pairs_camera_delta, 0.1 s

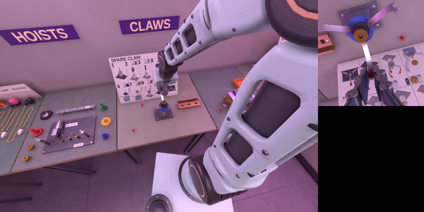R 16 -99 655, -8 21 98, -98 18 -11, 12. Camera 1519, 0 -56 -83

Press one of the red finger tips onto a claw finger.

position x=+0 y=-2 z=-1 grip=+13
